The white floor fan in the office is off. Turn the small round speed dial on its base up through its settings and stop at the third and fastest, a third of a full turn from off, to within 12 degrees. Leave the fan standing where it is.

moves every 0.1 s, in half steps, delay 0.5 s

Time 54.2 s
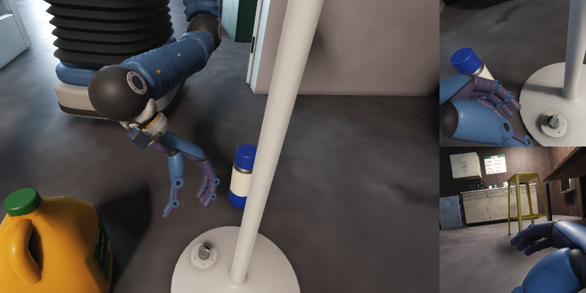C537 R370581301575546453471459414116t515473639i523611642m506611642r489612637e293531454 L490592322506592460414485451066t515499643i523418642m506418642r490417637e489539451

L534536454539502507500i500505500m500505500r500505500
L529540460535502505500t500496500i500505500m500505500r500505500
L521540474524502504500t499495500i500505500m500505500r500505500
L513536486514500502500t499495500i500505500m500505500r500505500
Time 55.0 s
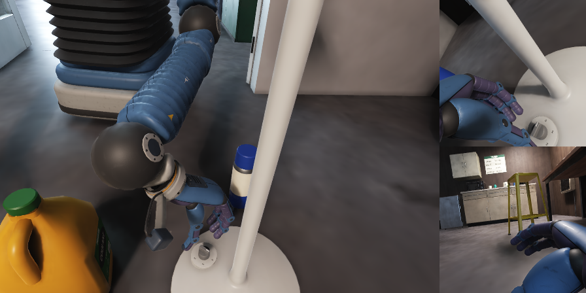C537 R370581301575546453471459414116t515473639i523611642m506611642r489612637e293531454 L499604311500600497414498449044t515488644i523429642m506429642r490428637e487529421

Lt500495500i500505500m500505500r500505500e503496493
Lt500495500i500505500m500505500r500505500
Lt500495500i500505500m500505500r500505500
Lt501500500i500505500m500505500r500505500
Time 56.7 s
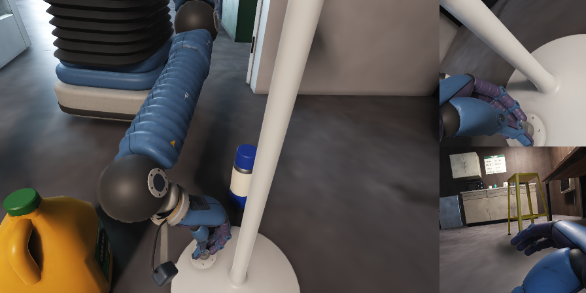C537 R370581301575546453471459414116t515473639i523611642m506611642r489612637e293531454 L499611310500600499414499449016t514473645i523442642m506441642r490448637e486528418

L503498503500596500500
L503498503499600502500
L502498505499602502500e606474552
L502498505497602501500
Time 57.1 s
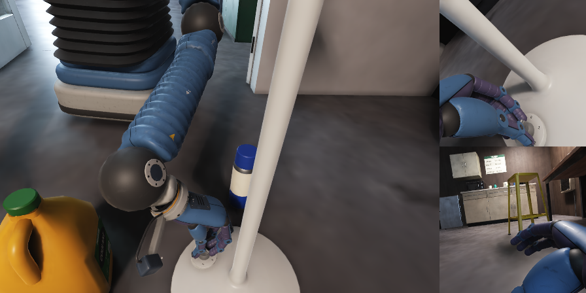C537 R370581301576546453471459414116t515473639i523611642m506611642r489612637e293532454 L499611310500600500403500476016t514473645i523442642m506441642r490448637e494530426

L501498503499600502500e609452526
L501500503499600502500
L501498503499594502500
L501498503499582502500e579434481
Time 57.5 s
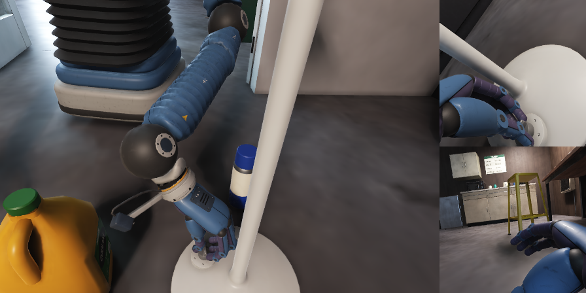C537 R370581301575546453471459414116t515473639i523611642m506611642r489612637e293532454 L499611310500600501410499543016t513473645i523443642m506441642r490448637e515527438

L501498503499564502500
L501498503499544502500t506465495
L501498503499526502500
hold
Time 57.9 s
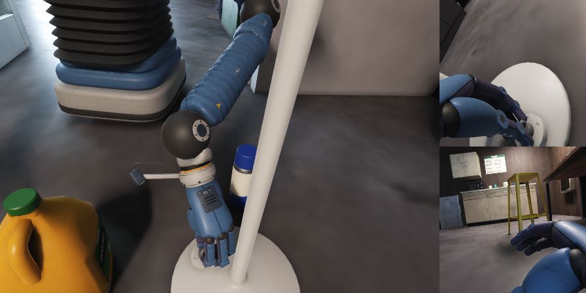C537 R370581301575546453471459414116t515473639i523611642m506611642r489612637e293532454 L500611311500600501461499592016t513473645i523443642m506441642r490448637e536516441

hold
hold
L499496502t502481498i499511496m500507497
L499492502t500498500i500501500m500501500
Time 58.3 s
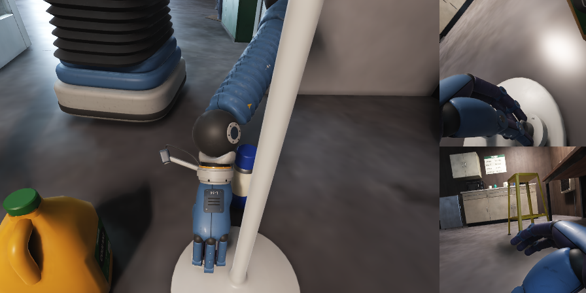C537 R370581301575546453471459414116t515473639i523611642m506611642r489612637e293532454 L500611311500600500501500600016t514472645i523442642m506441642r490448637e546506437

L497486501t500501500i500499500m500499500r500499500
L496476500501502498500
L490462502500502487500t500501500i499500499m500499499r500498500
L484454506496500474500t500502500r500498500
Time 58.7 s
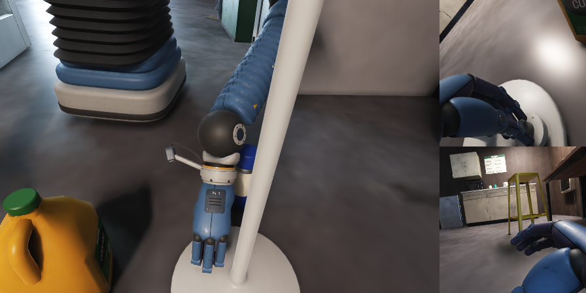C537 R370581301575546453471459414116t515473639i523611642m506611642r489612637e293532454 L500611311500600500503500600016t515472645i523442642m506441643r490448637e547506437

L474452508496500465500t500506500i500495500m500495500r500494500
L466452511497500459500t500510500i500492500m500493500r500489500e477516492
L457454513495500458500t500513499i500490500m500490500r500486500e469520486
L449458516495500458500t500514499i500490500m500490500r500485500e463524485
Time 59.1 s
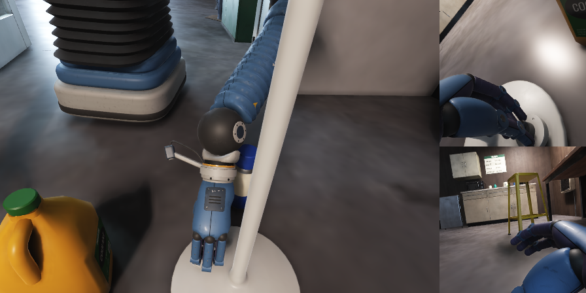C537 R370581301575546453471459414116t515473639i523611642m506611642r489612637e293532454 L500608311501600500504500600018t515473645i523440643m506440643r490447637e548505437

L446464517494500460500t500513499i500489500m500489500r500488500e455528482
L444470516495500463500t500512499i501489500m500489500r500487500e454528481
L454478514497500472500t500512498i500489500m500489500r500487500
L466484511499500482500t500511498i500489500m500489500r500487500
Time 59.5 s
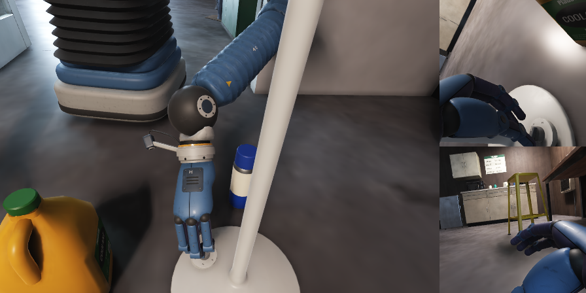C537 R370581301575546453471459414116t515473639i523611642m506611642r489612637e293531454 L495599313527596497504502600032t515481645i523434642m506434642r490438637e544508437

L484490506500500489500t500511498i500489500m500489500r500488500
L495494502500500496500
hold
hold
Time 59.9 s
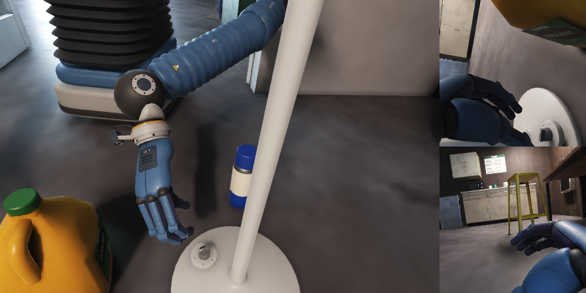C537 R370581301575546453471459414116t515473639i523611642m506611642r489612637e293531454 L485592316551586494505505600062t515497644i523420642m506420642r490421638e536513434

hold
L500498500
hold
hold
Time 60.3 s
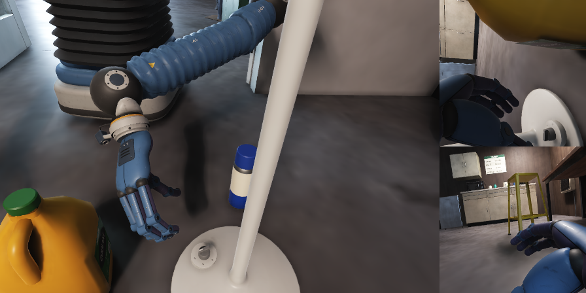C537 R370581301575546453471459414116t515473639i523611642m506611642r489612637e293531454 L483590317557582493505505600086t514509641i523408642m506408642r490407638e534514433

hold
hold
hold
hold
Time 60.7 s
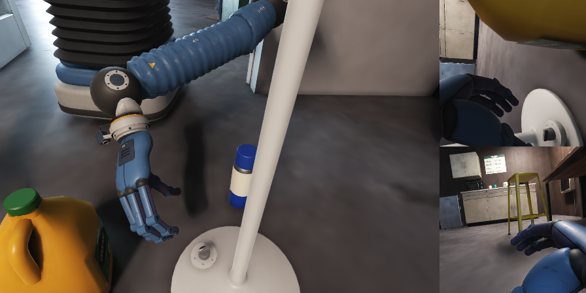C537 R370581301575546453471459414116t515473639i523611642m506611642r489612637e293531454 L483590317557582493505505600087t514510641i523408642m506407642r490407638e534514433

hold
hold
hold
hold
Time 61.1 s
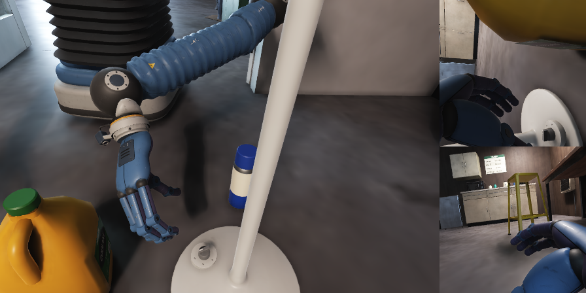C537 R370581301575546453471459414116t515473639i523611642m506611642r489612637e293531454 L483590317557582493505505600087t514510641i523408642m506407642r490407638e534514433

hold
hold
hold
hold
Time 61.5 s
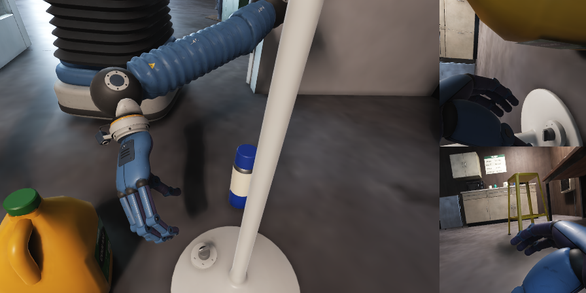C537 R370581301575546453471459414116t515473639i523611642m506611642r489612637e293531454 L483590317557582493505505600087t514510641i523408642m506407642r490407638e534514433

hold
hold
hold
hold
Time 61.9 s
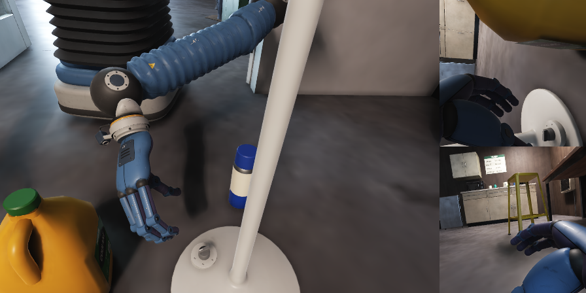C537 R370581301575546453471459414116t515473639i523611642m506611642r489612637e293531454 L483590317557582493505505600087t514510641i523408642m506407642r490407638e534514433

hold
hold
hold
hold
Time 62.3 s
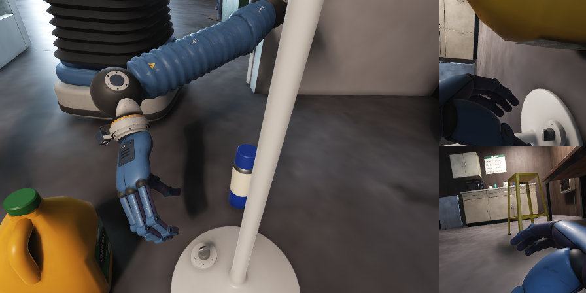C537 R370581301575546453471459414116t515473639i523611642m506611642r489612637e293531454 L483590317557582493505505600087t514510641i523408642m506407642r490407638e534514433

hold
hold
hold
hold
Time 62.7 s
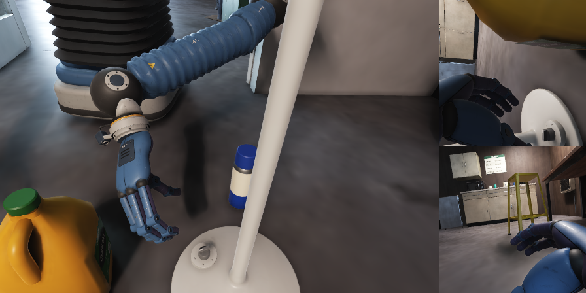C537 R370581301575546453471459414116t515473639i523611642m506611642r489612637e293531454 L483590317557582493505505600087t514510641i523408642m506407642r490407638e534514433

hold
hold
hold
hold
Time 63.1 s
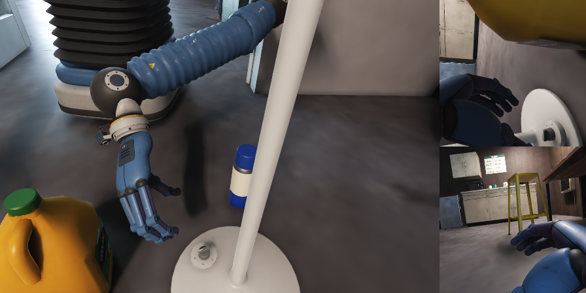C537 R370581301575546453471459414116t515473639i523611642m506611642r489612637e293531454 L483590317557582493505505600087t514510641i523408642m506407642r490407638e534514433

hold
hold
hold
hold
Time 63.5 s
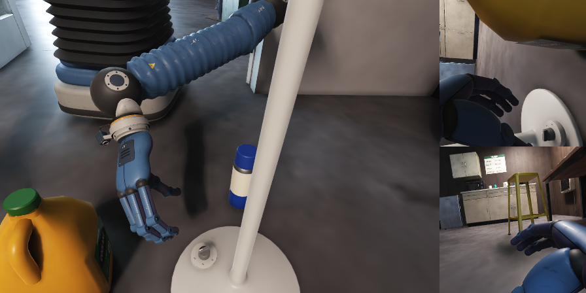C537 R370581301575546453471459414116t515473639i523611642m506611642r489612637e293531454 L483590317557582493505505600087t514510641i523408642m506407642r490407638e534514433

hold
hold
hold
hold
